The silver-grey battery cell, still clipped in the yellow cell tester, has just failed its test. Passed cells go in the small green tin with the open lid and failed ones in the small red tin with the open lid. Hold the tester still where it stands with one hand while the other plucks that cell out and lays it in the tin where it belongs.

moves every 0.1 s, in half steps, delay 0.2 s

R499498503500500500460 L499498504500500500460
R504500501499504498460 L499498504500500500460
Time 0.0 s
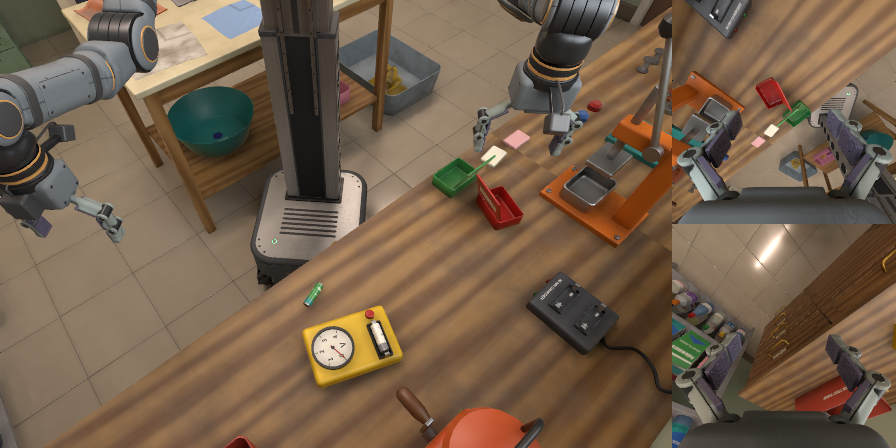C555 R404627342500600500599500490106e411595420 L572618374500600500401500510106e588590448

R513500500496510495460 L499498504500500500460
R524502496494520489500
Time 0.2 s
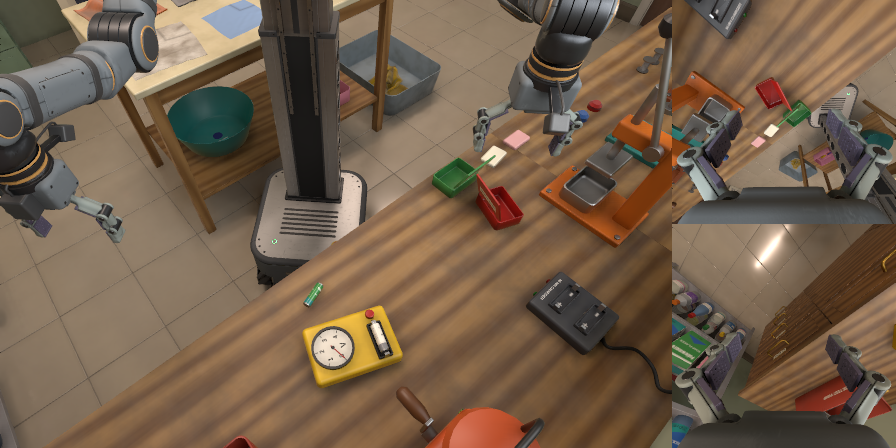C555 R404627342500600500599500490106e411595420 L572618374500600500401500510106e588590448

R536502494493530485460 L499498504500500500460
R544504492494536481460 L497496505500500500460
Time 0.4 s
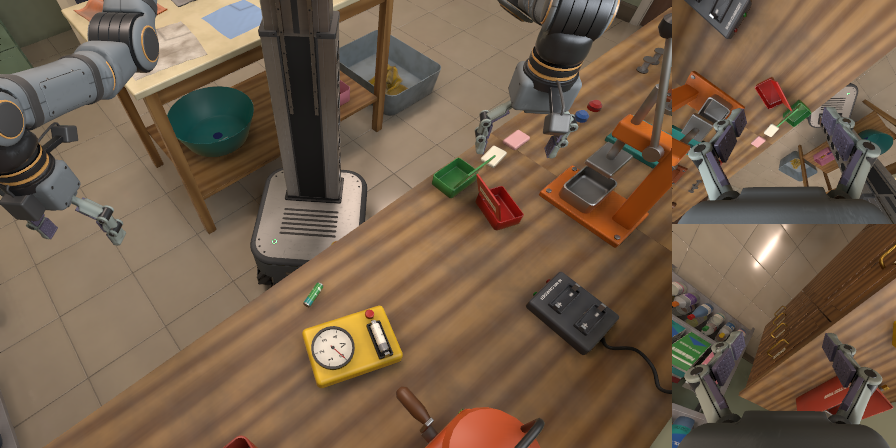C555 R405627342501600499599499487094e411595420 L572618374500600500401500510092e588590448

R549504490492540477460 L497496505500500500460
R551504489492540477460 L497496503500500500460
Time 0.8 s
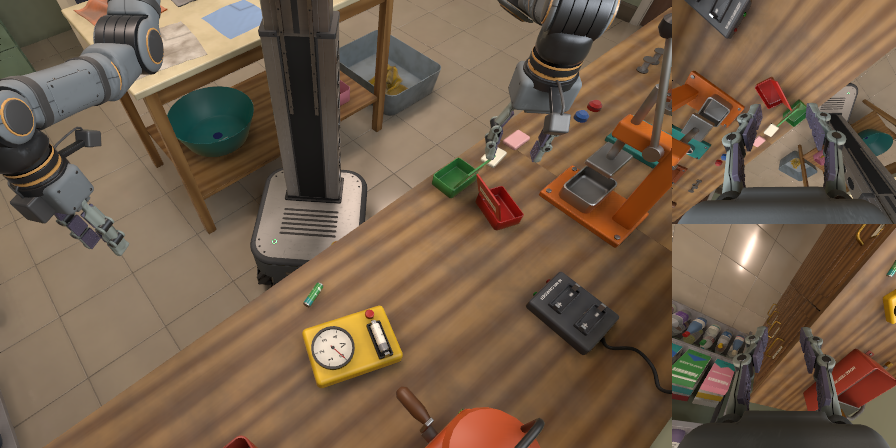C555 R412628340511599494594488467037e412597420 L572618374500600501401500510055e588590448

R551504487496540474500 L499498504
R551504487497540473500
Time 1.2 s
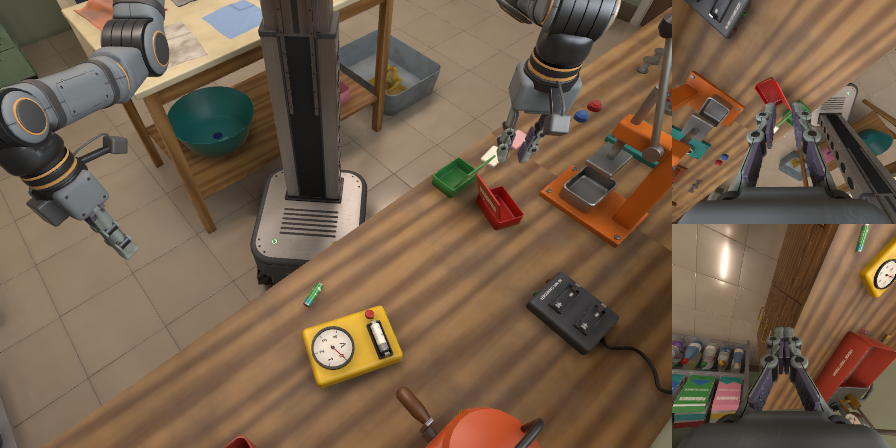C555 R421629337522597487581474447000e414599422 L572618374500600501401500510021e588591448

R551504489501540472500
R551504489503538472500
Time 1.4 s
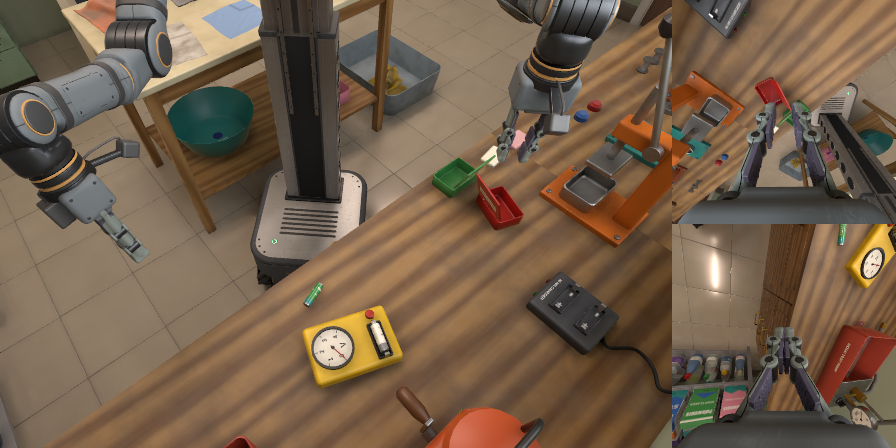C555 R425630336528595484572468438000e415601423 L572618374500600501401500510021e588591448

R551504489503538472500
R551504489504536469500 L494502494497498503500
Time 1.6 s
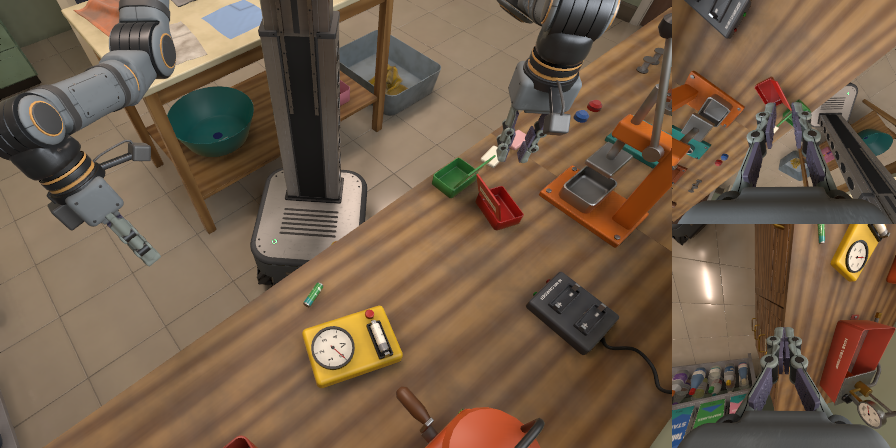C555 R430630335533592481562464430000e416602423 L572618374500600501401500510021e588591448

R551504489504536469500 L486508477494492506500
R551504487506536468500 L474518454492486513500
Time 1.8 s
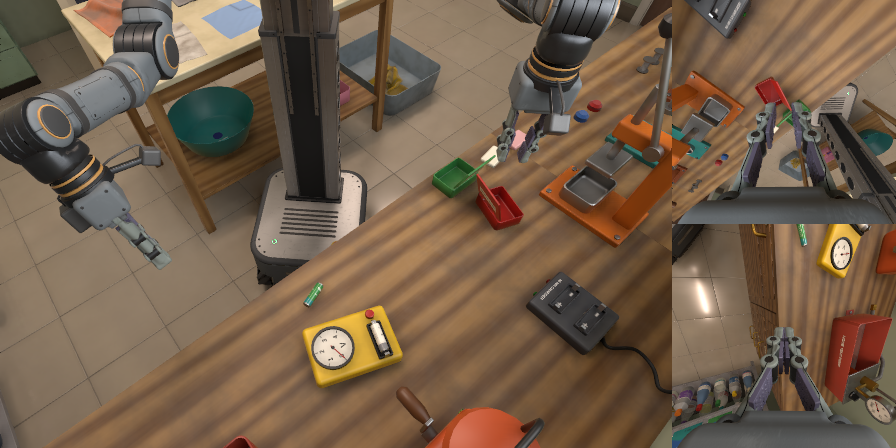C555 R434631334538590478551460424000e417603424 L572618374500600501401500510021e588591448

R551504487506536468500 L459528429489480518500
R551504487508536468500 L444534415491478522500
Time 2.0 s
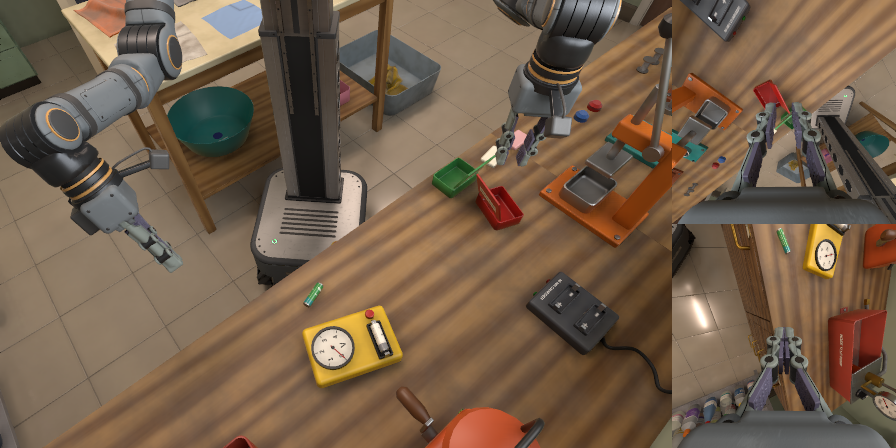C555 R439631333544587475539457419000e418604425 L571619372497600499400498508021e587592447

R551504489510534467500 L432536409491476522500
R551504489510532467500 L421532408492478522500
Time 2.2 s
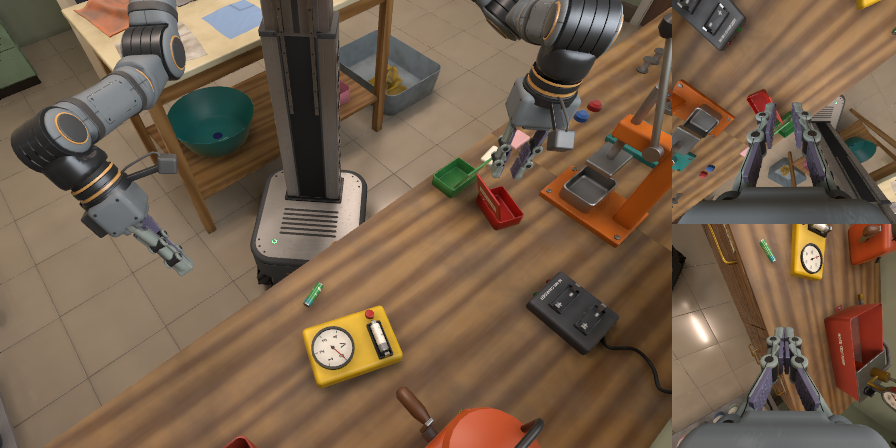C555 R443632331549583472527456414000e419605426 L568621366492600496400492502021e583596444

R549502490512532466500 L414526413494480519500
R549504490511530465500 L407522417497484516500
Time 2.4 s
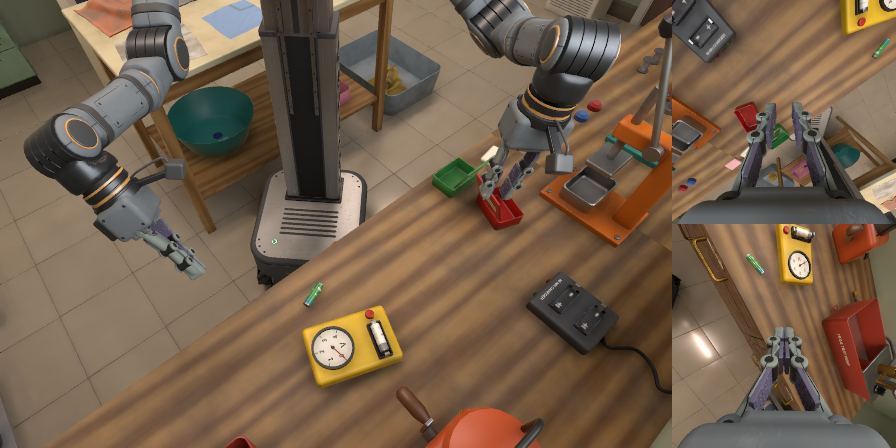C555 R447632330553579470514457411000e420606427 L563624358486599493401485496021e575601438

R549504490513530464500 L402516421497486511500
R551504489513530464500 L399512424501488508500
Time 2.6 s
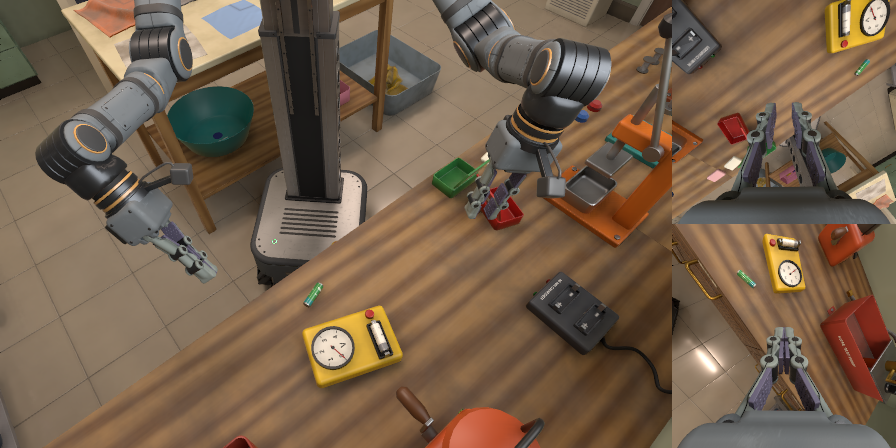C555 R452633329558575467502459409000e421607427 L556627351480598491403480490021e568604432

R551502489516528465500 L396506427502488506500
R549502490516528465500 L393500433503490503500
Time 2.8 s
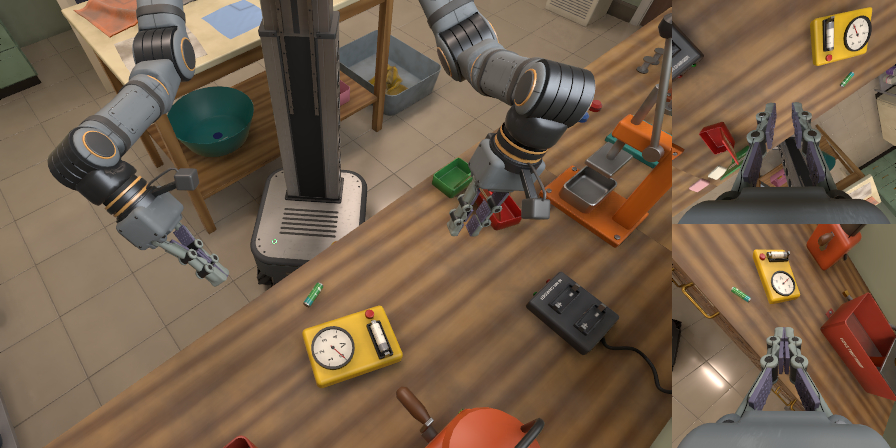C555 R456634328562570465490463408000e422608428 L548629344477597491404476487021e559605426

R549504490515526463500 L390494436504492499500
R549504490517526463500 L389490440504494492500
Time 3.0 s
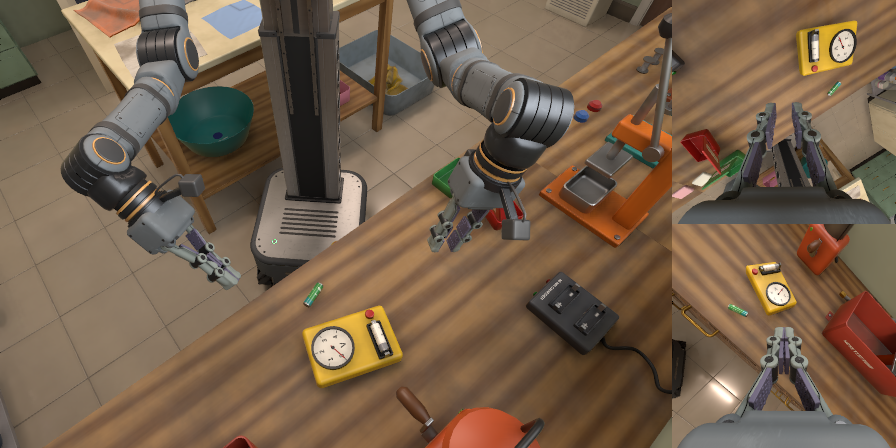C555 R460634327566565463479469407000e423608429 L540629338476597491405475483021e551604420

R549504490517524463500 L388486443506492485500
R549504490519522462500 L401486445505490477500
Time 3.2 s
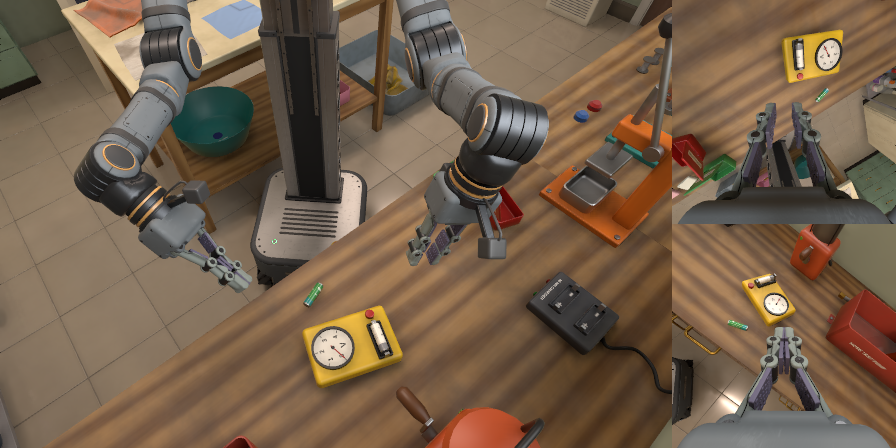C555 R465634325570560461469476408000e425609429 L531629332476597492405475481021e543602415

R551504489519522462500 L421490448504488469500
R558506489514518468500 L452506459501486466500
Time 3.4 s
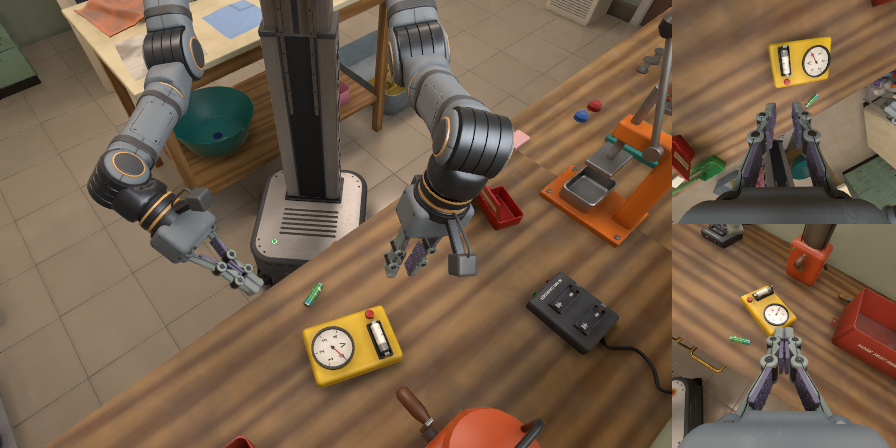C555 R469635324573555459460484410000e426609430 L522629327480598494405479478021e535597410

R565508487 L482526472498486469500
R563512487503506491500 L504538486497488478500
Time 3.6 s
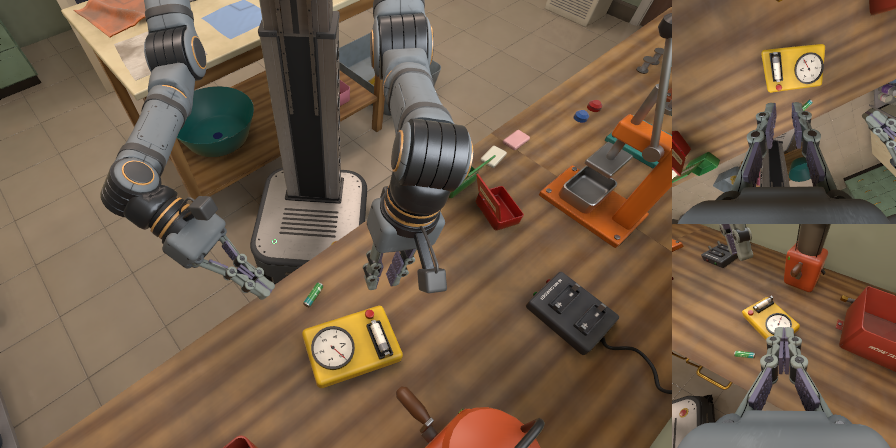C555 R473636323576549457454494412000e427609430 L516628323489599495404488475021e527591406

R556512490 L511542496
R537510496 L509530501498496494500
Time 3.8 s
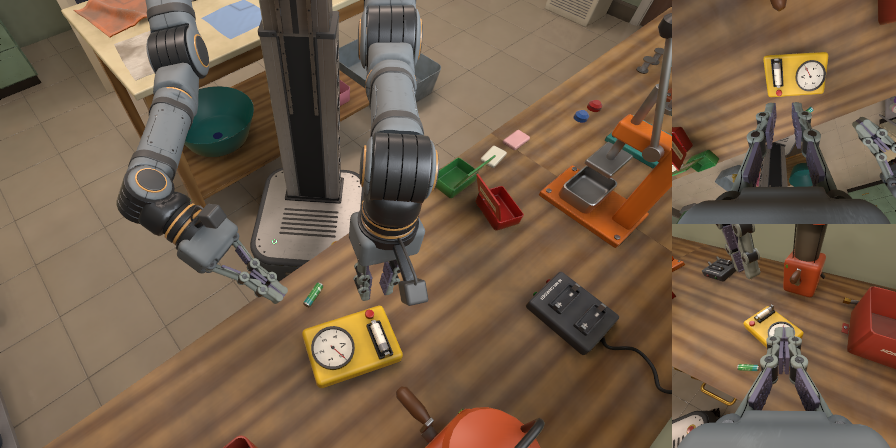C555 R478637322577546456451499413000e429608429 L514631320498600495404496471021e522586404

R519504500500500500500
L499504504
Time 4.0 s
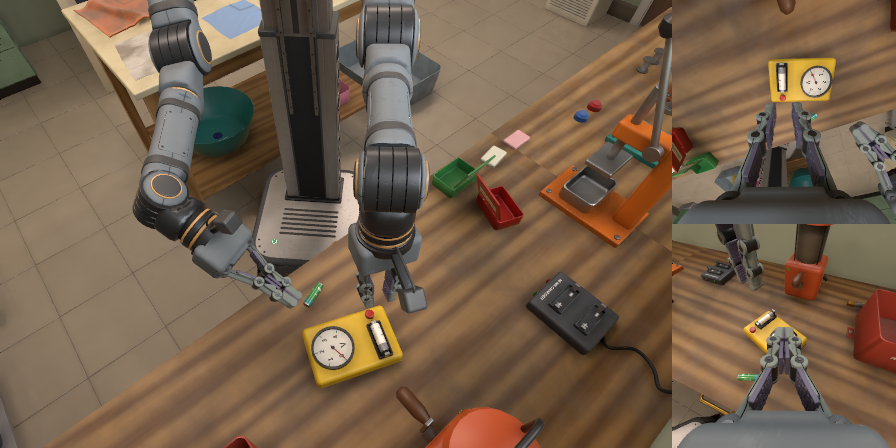C555 R483638320577545456450500413000e431605427 L516634320501600495405499469021e521586404

hold
L497498505
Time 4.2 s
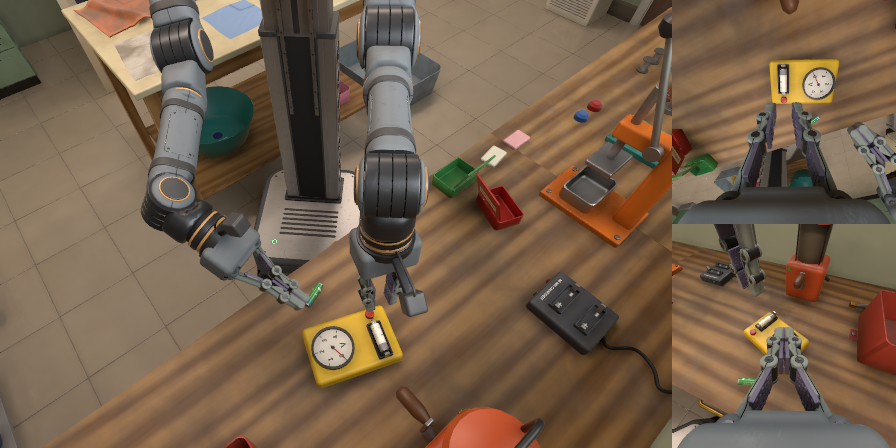C555 R485639320577545456450500413000e432604427 L516636319501600494405500469021e521587404

hold
hold
